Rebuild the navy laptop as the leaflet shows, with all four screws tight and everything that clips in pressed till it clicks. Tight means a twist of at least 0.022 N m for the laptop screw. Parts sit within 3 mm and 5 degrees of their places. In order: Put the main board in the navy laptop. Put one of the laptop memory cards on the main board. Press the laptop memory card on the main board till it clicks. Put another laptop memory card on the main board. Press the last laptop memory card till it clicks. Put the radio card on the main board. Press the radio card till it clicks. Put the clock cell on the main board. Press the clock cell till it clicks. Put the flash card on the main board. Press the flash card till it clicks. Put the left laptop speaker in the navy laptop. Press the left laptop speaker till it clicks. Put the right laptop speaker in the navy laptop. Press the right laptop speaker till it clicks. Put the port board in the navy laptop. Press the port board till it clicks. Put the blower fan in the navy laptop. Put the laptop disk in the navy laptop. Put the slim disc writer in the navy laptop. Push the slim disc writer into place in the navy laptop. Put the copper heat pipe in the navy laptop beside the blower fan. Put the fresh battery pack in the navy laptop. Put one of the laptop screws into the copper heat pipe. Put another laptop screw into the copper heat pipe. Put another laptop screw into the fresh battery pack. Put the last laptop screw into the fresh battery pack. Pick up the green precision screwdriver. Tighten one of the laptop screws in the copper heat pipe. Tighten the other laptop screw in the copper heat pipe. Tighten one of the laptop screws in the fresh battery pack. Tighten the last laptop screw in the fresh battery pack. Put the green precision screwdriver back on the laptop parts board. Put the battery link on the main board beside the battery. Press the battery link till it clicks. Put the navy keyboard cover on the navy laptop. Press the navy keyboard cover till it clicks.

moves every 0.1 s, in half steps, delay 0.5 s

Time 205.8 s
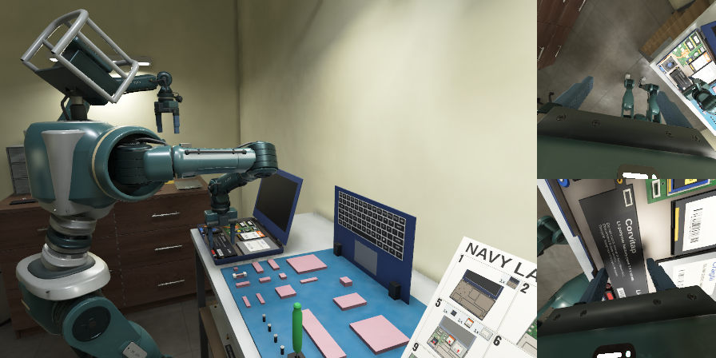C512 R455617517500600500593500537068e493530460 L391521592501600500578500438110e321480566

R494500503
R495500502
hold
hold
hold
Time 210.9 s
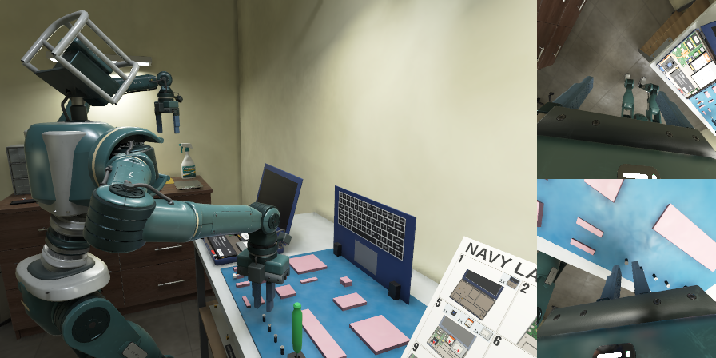C512 R494610413500600501591500458020e443535361 L391521592501600500578500438110e321480566

hold
hold
hold
R501500503
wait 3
R500510500
R498520499500498500500
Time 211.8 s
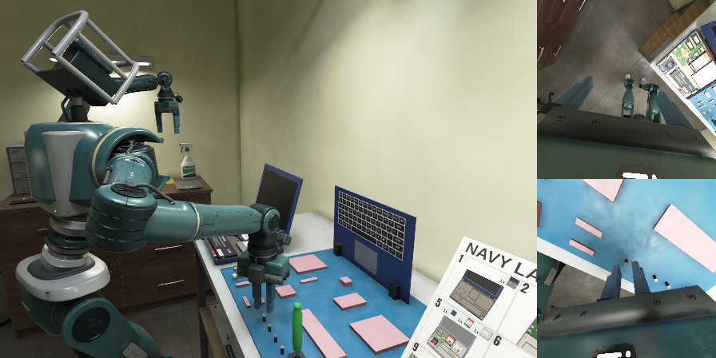C512 R494610414500600500591500458020e443535361 L391521592501600500578500438110e321480566

R500522500
R500520500
hold
hold
R500500500
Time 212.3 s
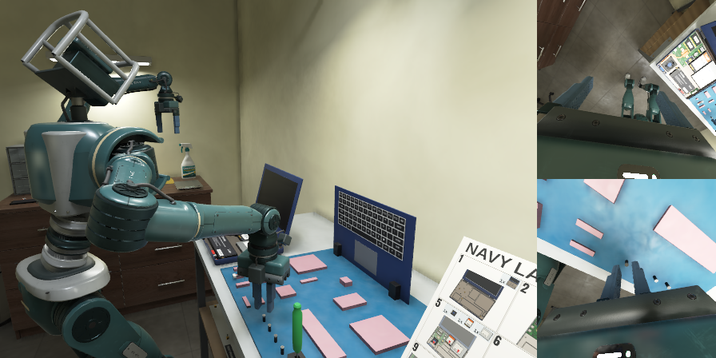C512 R494612414500600500591500458020e444535362 L391521592501600500578500438110e321480566

hold
hold
R500500500500500500487
hold
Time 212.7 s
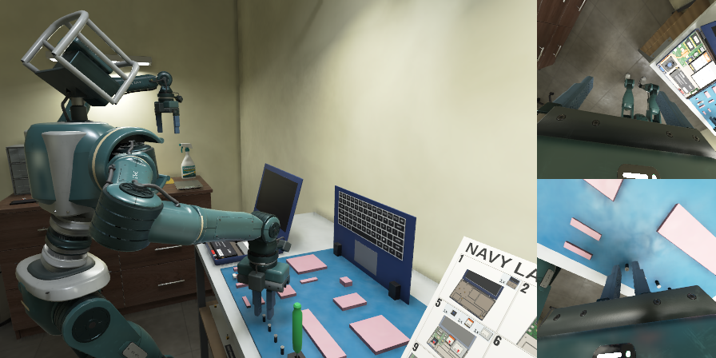C512 R494615414500600500591500459020e445535362 L391521592501600500578500438110e321480566

hold
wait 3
R500500500500500500497
hold
hold
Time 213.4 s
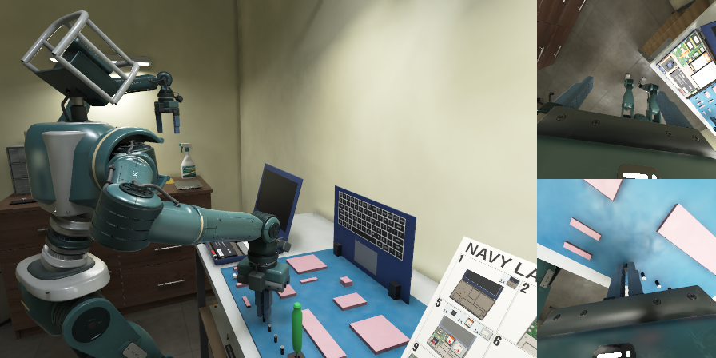C512 R494615414500600500591500459007e445535362 L391521592501600500578500438110e321480566

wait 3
R500492500
R500484500e494506499
R499480502
R498480508
R493484530500496500500
R487492561499490502500
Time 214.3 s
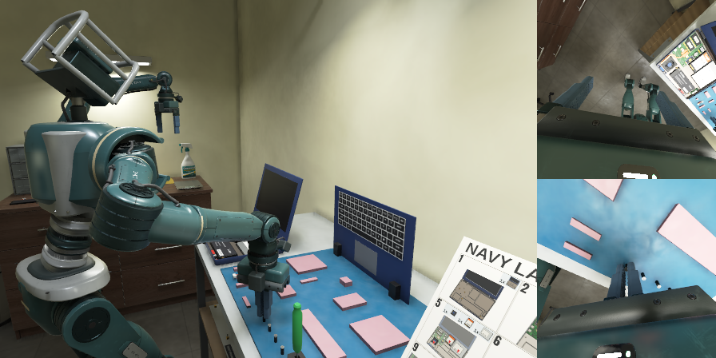C512 R494615414500600500591500459006e445535362 L391521592501600500578500438110e321480566

R482496592499486502500e568500529
R476496611500484500500e584500541
R474494620501482498500e595498556
R473496621500482500500
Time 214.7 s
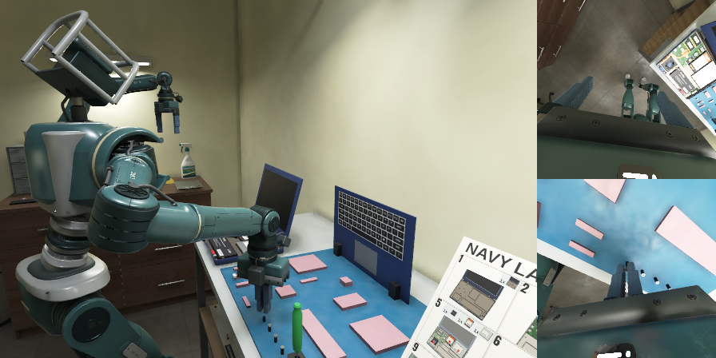C512 R493611415500600500591500459006e445536362 L391521592501600500578500438110e321480566

R473496621500482500500
R473496621502482501500
R472498619502482501500
R474500620502482501500
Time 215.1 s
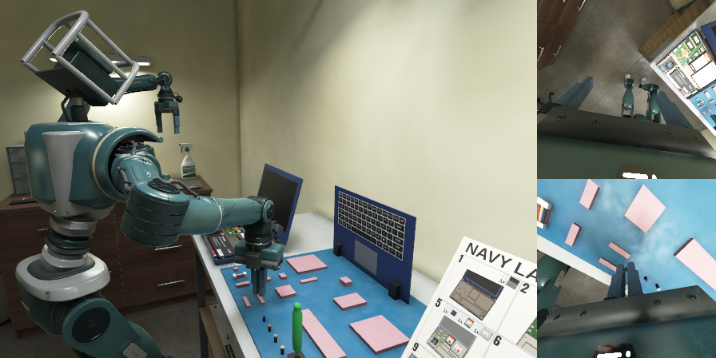C512 R489610435500600500595500469006e462535370 L391521592501600500578500438110e321480566

R473500621502482501500e567474636
R473498621502482501500e553474642
R472498620500482500500
R472500620500482500500
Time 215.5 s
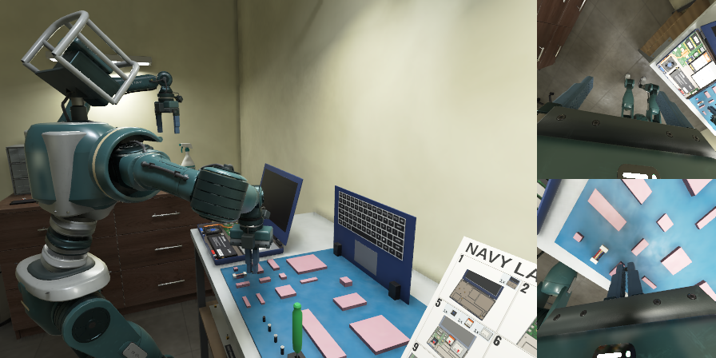C512 R484609460500600499598500481006e484531391 L391521592501600501578500438110e321480566

R472500620502482501500
R473498621503482499500
R472498619503482499500
R472498619502480501500
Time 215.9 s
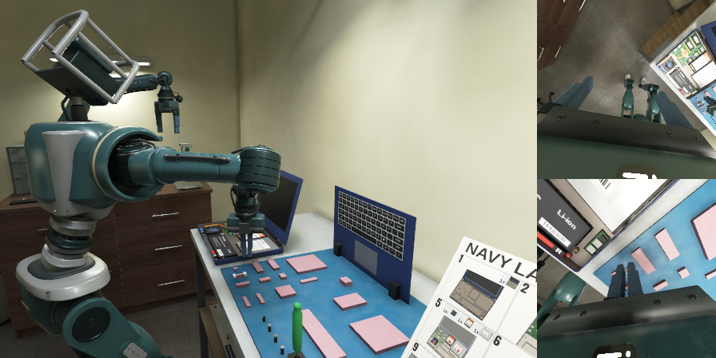C512 R478609484500600499600500494006e495526421 L391521592501600501578500438110e321480566

R472500619500482500500
R474500620500482500500e462504609
R472500619502482501500
R475498618503482499500
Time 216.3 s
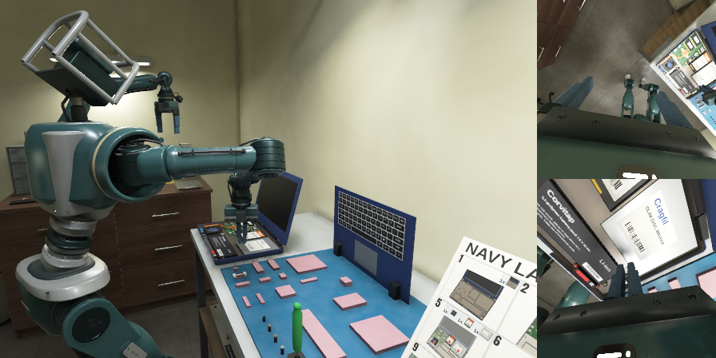C512 R473609510500600499600500507006e496526447 L391521592501600501578500438110e321480566

R473500617501482498500
R475500613500482500500
R480502595500486500500
R486504571503490499500
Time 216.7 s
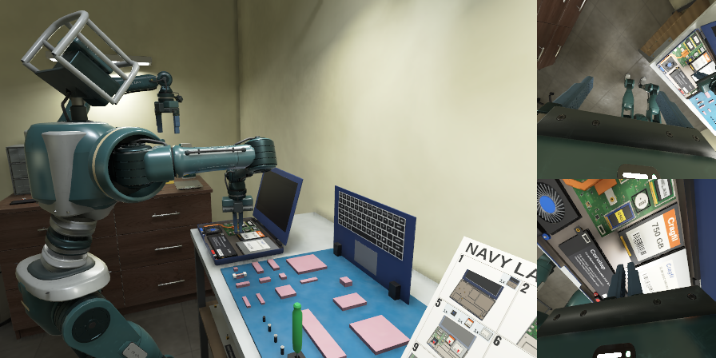C512 R467609534500600499598501520006e488528471 L391521592501600500578500438110e321480566

R493512539503494499500
R501518516
R503516504
hold
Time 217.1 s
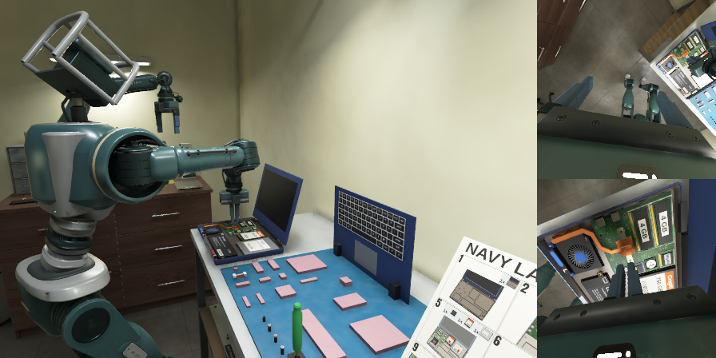C512 R462609559499600499595501533006e474533490 L391521592501600500578500438110e321480566

hold
hold
hold
hold
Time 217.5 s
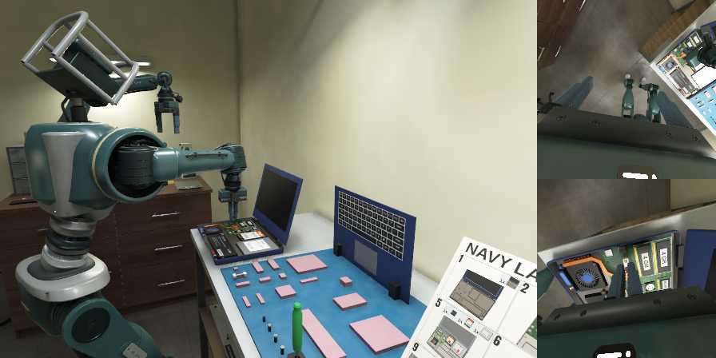C512 R460611566500600500593500536006e469536494 L391521592501600500578500438110e321480566

hold
R499510502
R496518503
R496520503
R499514502
R500508500
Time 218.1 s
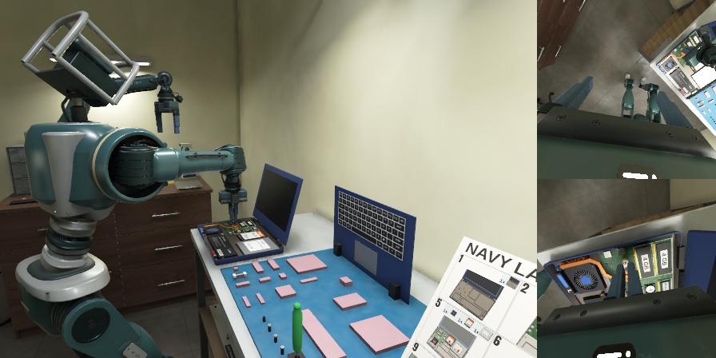C512 R460612566500600500593500536006e469536494 L391521592501600500578500438110e321480566

hold
hold
R501500498
R499498497
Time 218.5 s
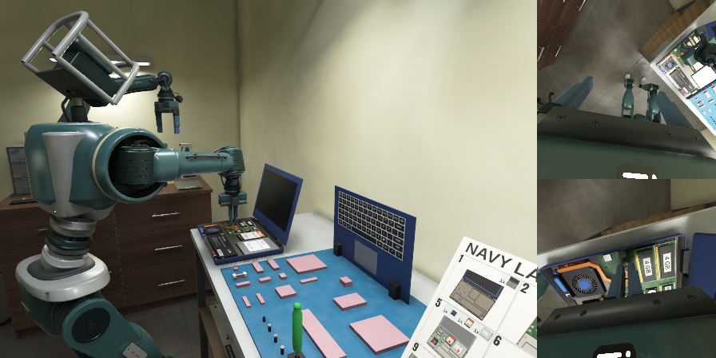C512 R460615567500600500593500536007e467538495 L391521592501600500578500438110e321480566

R500500500
R500504500
hold
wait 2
R498500499
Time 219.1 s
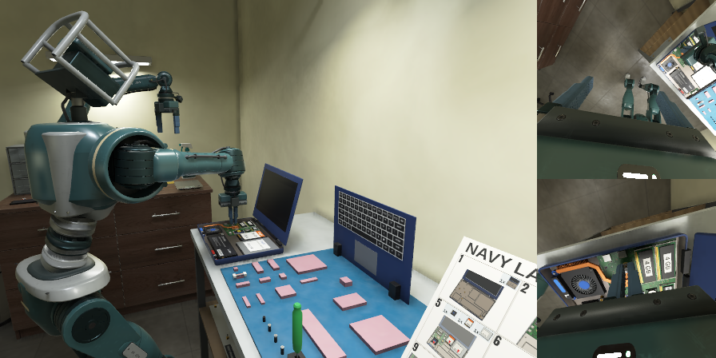C512 R460615566500600500593500536006e468538495 L391521592501600500578500438110e321480566

R498498499
R498500499
R500504500
hold
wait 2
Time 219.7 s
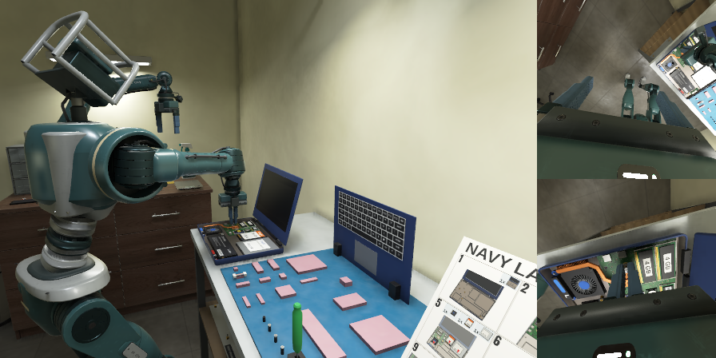C512 R460615566500600500593500536006e468538495 L391521592501600500578500438110e321480566

R501500498
R503498499
R502500501
R502504501
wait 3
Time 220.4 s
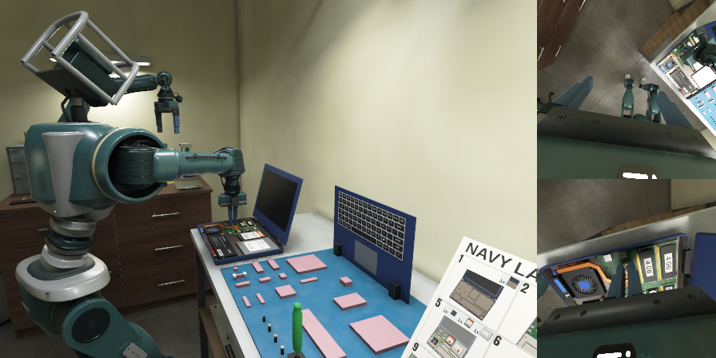C512 R460615566500600500593500536006e468538495 L391521592501600500578500438110e321480566

R500500500
R500498500
R500500500
R500504500
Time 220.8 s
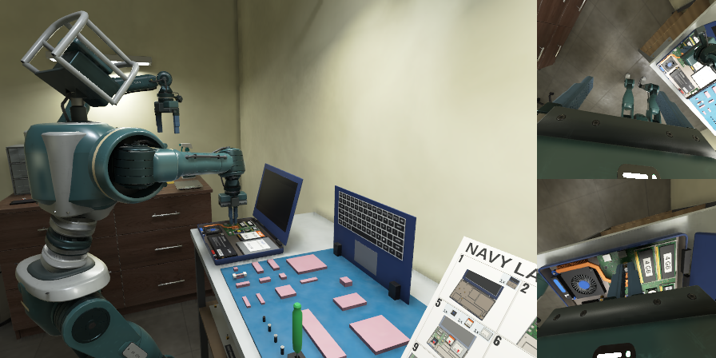C512 R460615566500600500593500536006e468538495 L391521592501600500578500438110e321480566

hold
hold
hold
R499500502
R499498502
R497500501
R498504499
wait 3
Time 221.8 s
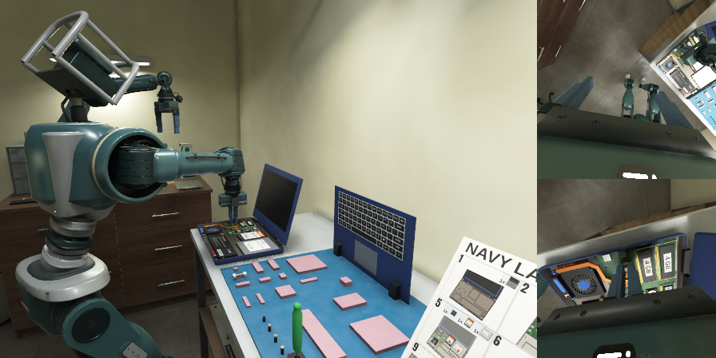C512 R460615567500600500593500536006e467538495 L391521592501600500578500438110e321480566

hold
R500504500
R500506500
hold
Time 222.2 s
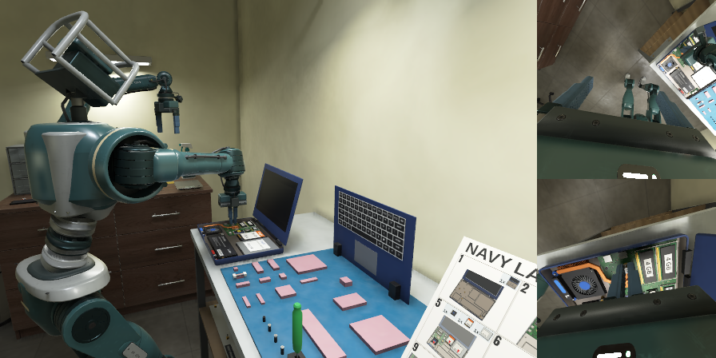C512 R460616567500600500593500536006e467538495 L391521592501600500578500438110e321480566

R501502498
hold
hold
hold
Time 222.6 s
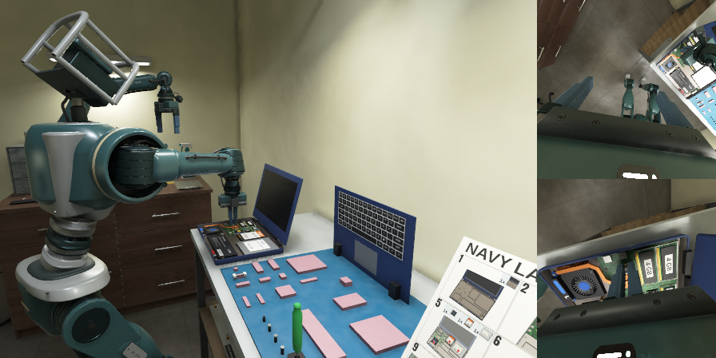C512 R460616567500600500593500536007e467539495 L391521592501600500578500438110e321480566

R501500498498500499506
hold
hold
R499498502
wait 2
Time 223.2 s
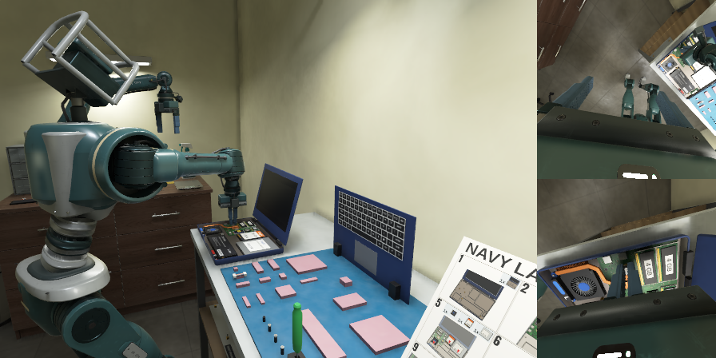C512 R460616567500600500593500536011e467539495 L391521592501600500578500438110e321480566

hold
hold
R501488498
R502476492
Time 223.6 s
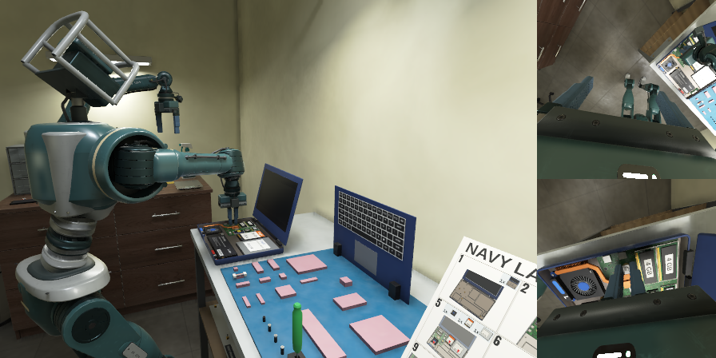C512 R460616567500600500593500536012e467539495 L391521592501600500578500438110e321480566

R508474468500504500500
R515482440500508500500
R525486409500514500500
R529486387500516500500
R529486375499518502500
R529486375499518502508e562468393 Le499500502
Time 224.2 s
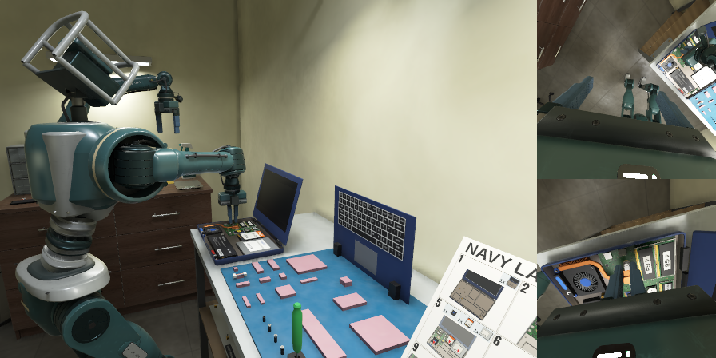C512 R460613564500600500594500535012e470536493 L391521592501600500578500438110e321480566

R531488374500518500500e552472387
R531492374500518500500e542480384
R530496372497518501500e532488381
R532498373497518501500
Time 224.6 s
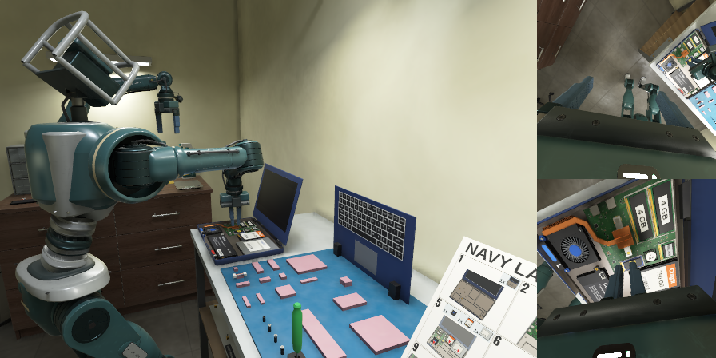C512 R465609542500600500597500525012e486529474 L391521592501600500578500438110e321480566

R532500373498518499500
R532502373498518499500
R529502373498518499500
R529502373497518501500
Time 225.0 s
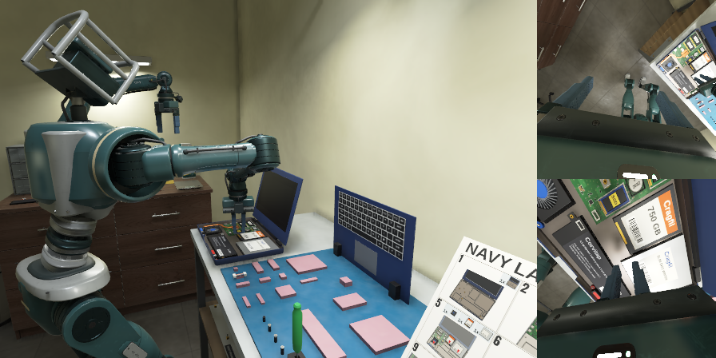C512 R471607516500600501599500512020e495525450 L391521592501600500578500438110e321480566

R529500373499518502500
R532500373500518500500
R532502373498518499500
R530502372498518499500e405532370
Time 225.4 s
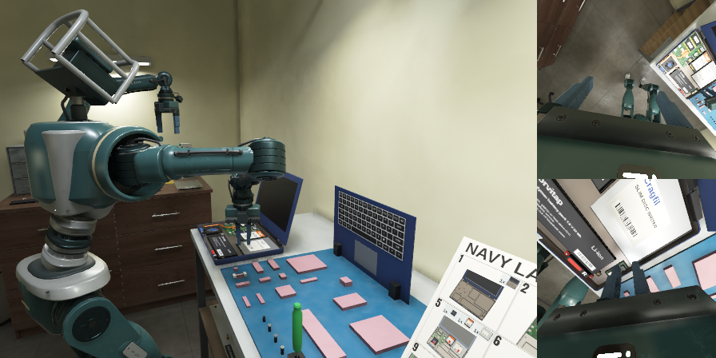C512 R478607489500600500600500499020e496526421 L391521592501600500578500438110e321480566

R530500372497518501500e394538382
R528500372499518502500
R530500372498518499500
R530502372498518499500e394514436
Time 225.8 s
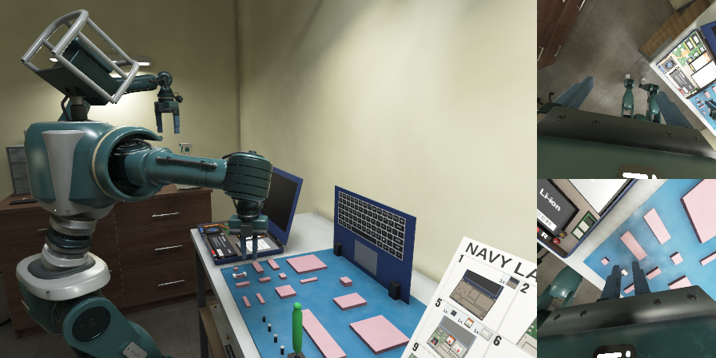C512 R484607463500600501599500486020e483530391 L391521592501600500578500438110e321480566

R529500373498518499500e401510451
R528500377498518499500e415504465
R524500393498514499500e435502478
R519504415500512500500
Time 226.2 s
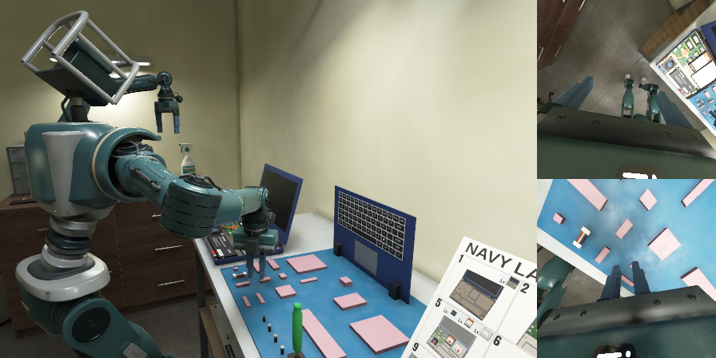C512 R490607437500600501596500474020e460536369 L391521592501600500578500438110e321480566

R511512452
R506520480
R502516496
hold
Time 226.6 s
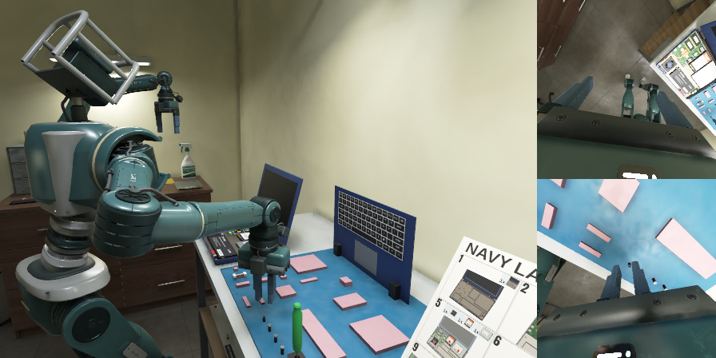C512 R495607412500600500593500462020e442538361 L391520591501600500578500438110e321480566

hold
hold
hold
hold
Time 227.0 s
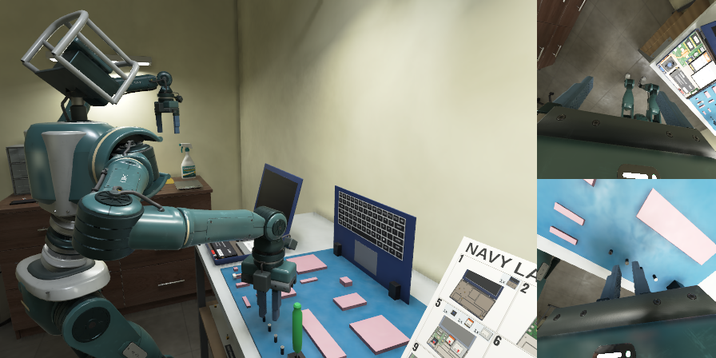C512 R497610405500600501591500459020e439538360 L391521592501600500578500438110e321480566

hold
R500510500499502502500
R500520500
R501522498
R500518500
R500512500
R500504500
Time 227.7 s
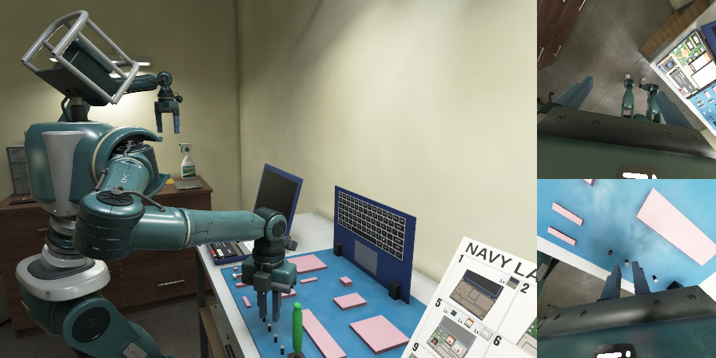C512 R497611405500600500591500459020e440538361 L391521592501600500578500438110e321480566

hold
hold
R500500500498500499487
hold
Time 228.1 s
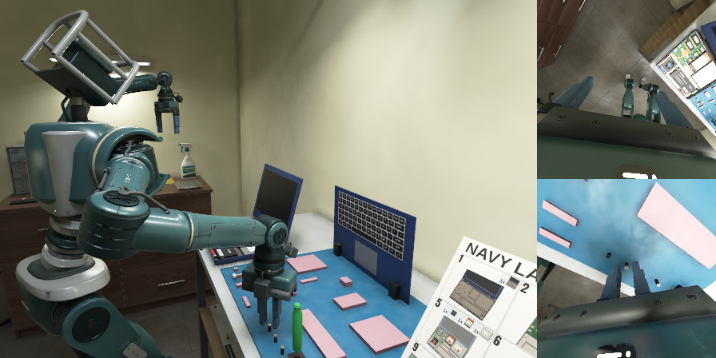C512 R497615405499600500591501459020e441538361 L391521592501600500578500438110e321480566

hold
hold
hold
hold
R500500500500500500497
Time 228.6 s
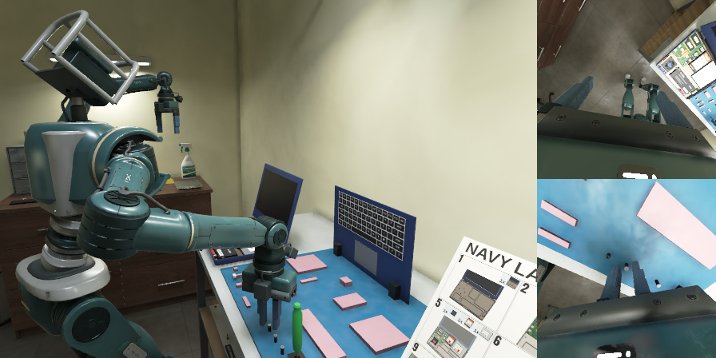C512 R497615405500600499591500459013e441538361 L391521592501600500578500438110e321480566

hold
hold
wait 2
R500492500e496508500
R500484500
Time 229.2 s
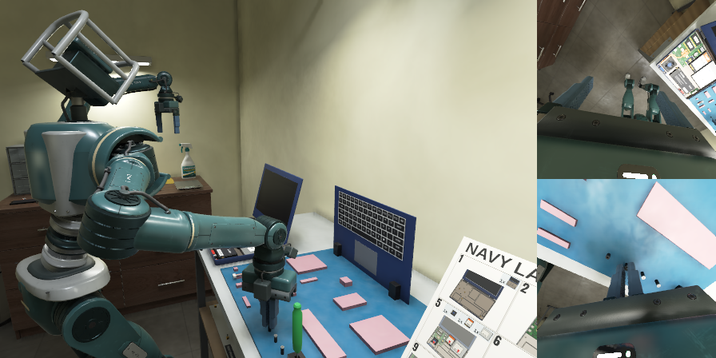C512 R497615405500600499591500459007e441538361 L391521592501600500578500438110e321480566

R499478502
R497478510500498500500
R491480538500494500500
R487482570500490500500
R480482600500484500500e557502520
R476482616502482501500e571500528
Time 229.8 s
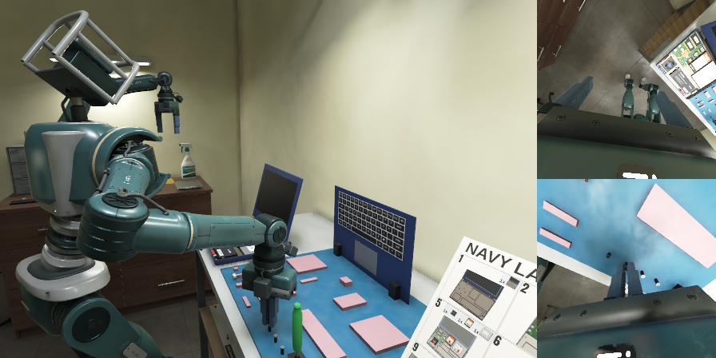C512 R497613405500600499591500459006e440538361 L391521592501600500578500438110e321480566

R474480624502482501500e587496541
R473482626500480500500e601490557
R473488626500480500500
R473492626502480501500
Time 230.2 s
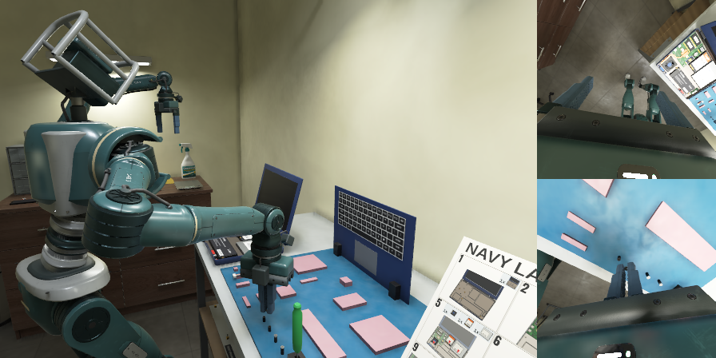C512 R495609415500600499593500463006e447538363 L391521592501600500578500438110e321480566

R473494626502480501500
R472496628502480501500
R472498628502482501500
R472500628502480501500
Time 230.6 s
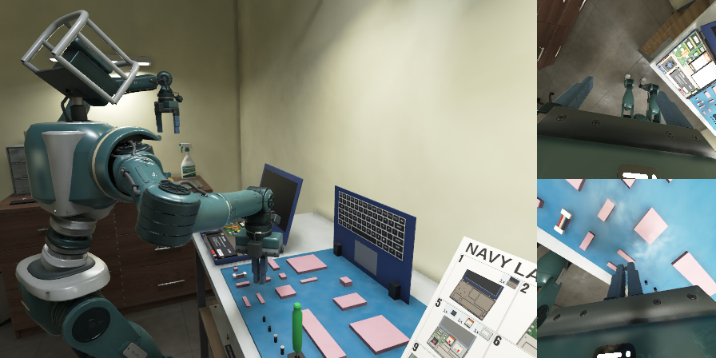C512 R489605441500600499597499477006e467535374 L391521592501600501578500438110e321480566

R472500628502480501500e553470645
R472500628502480501500e537474645
R473498626501480498500e522480640
R471500625500480500500e509490635
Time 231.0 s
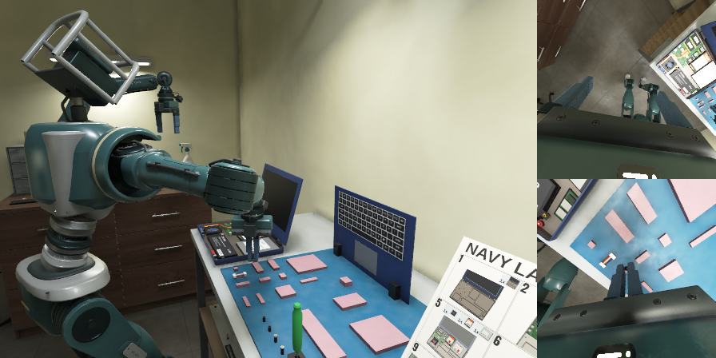C512 R484604467500600499600500491006e488529398 L391521592501600501578500438110e321480566

R471502627502480501500e495498635
R471504625502480501500e485500625
R472508623503480499500
R474510624503480499500
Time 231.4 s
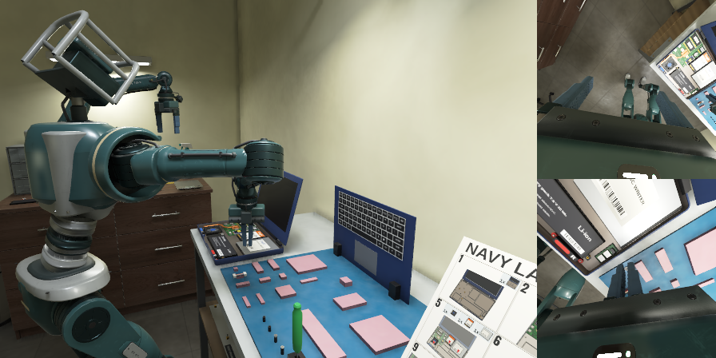C512 R478604493500600499600500505006e496524429 L391521592501600501578500438110e321480566

R471514625500480500500
R474516620500482500500
R478516603500484500500
R483514581503486499500
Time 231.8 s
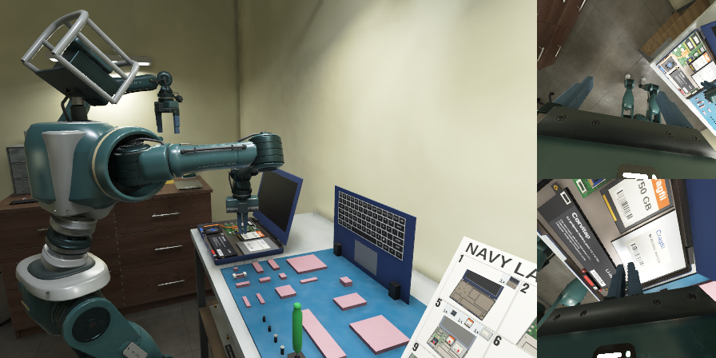C512 R473605519500600499598500519006e494524456 L391521592501600500578500438110e321481566

R491518547
R499522520
R503518504
hold
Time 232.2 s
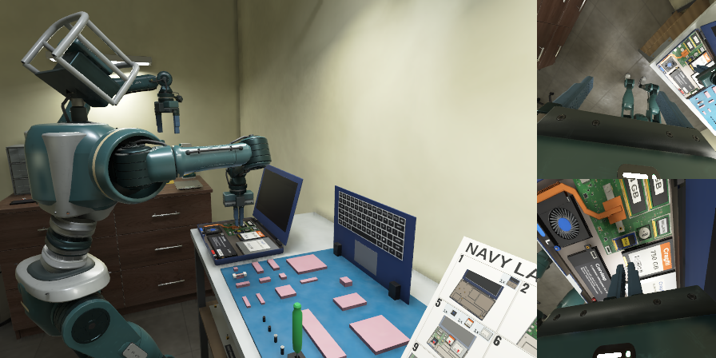C512 R467608545500600499595501532006e483529478 L391521592501600500578500438110e321481566

hold
hold
hold
hold
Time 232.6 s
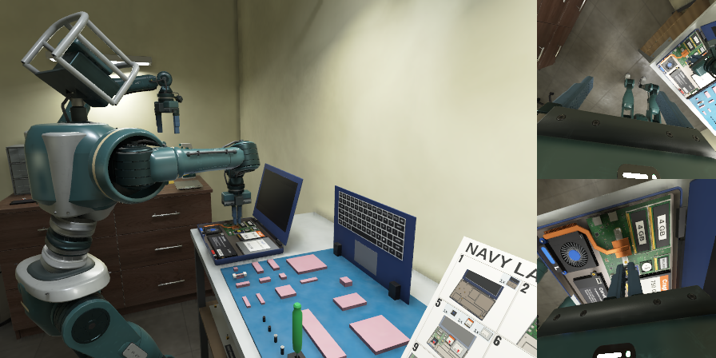C512 R465612554500600500593500537006e479533484 L391521592501600500578500438110e322481566

hold
R498508499
R497518496
R497520496
R498516499
R500508500
hold
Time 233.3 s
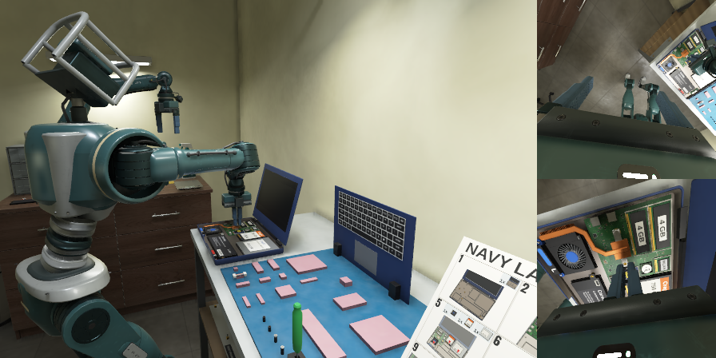C512 R465612554500600500593500537006e479533484 L391521592501600500578500438110e322481566

hold
R502504501
R502506501
hold
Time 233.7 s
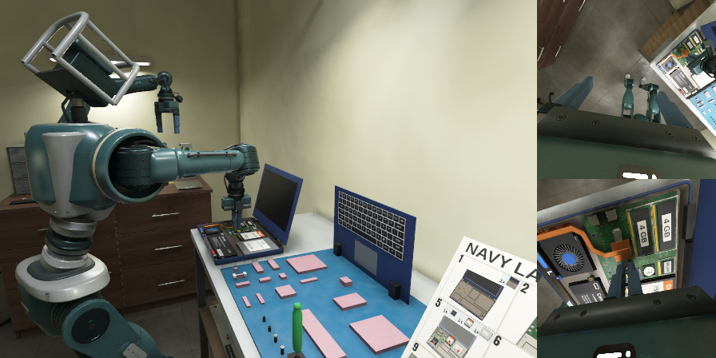C512 R465616553500600500593500537006e479535484 L391521592501600500578500438110e321481566

hold
hold
hold
R503500499500500500506
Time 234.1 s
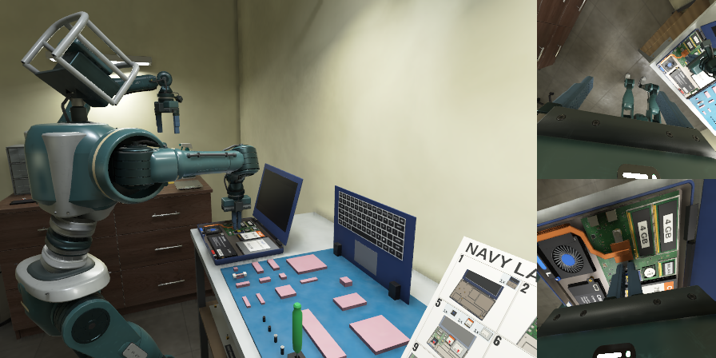C512 R465616553500600500593500537006e479535484 L391521592501600500578500438110e321481566

R503498499
hold
hold
hold
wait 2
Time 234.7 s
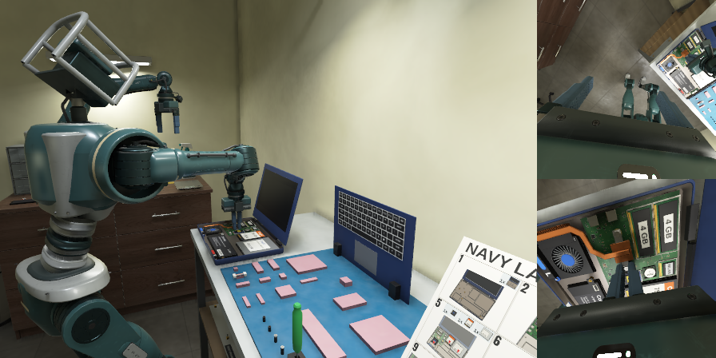C512 R465616553500600500593500537012e479535484 L391521592501600500578500438110e322481566

hold
R498488499
R501478494
R507476470500504500500
R514484442500508500500
R523486413500514500500
R527486392500516500500
R528484381499518502500e549472397
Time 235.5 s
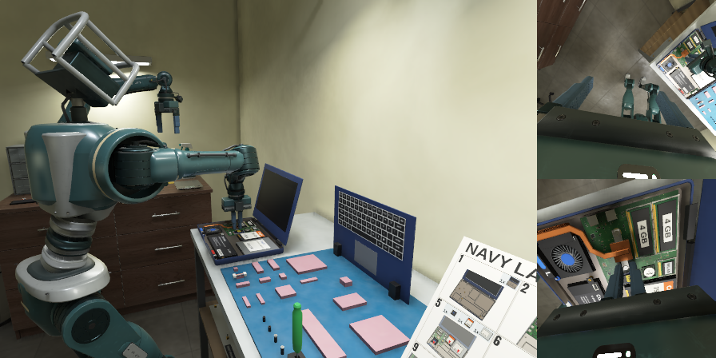C512 R465614553500600500593500537012e480533483 L391521592501600500578500438110e322481566

R528486377497518501508e541472391 Le500496500
R529488378498518499500
R529496375498518499500
R530494376500518500500
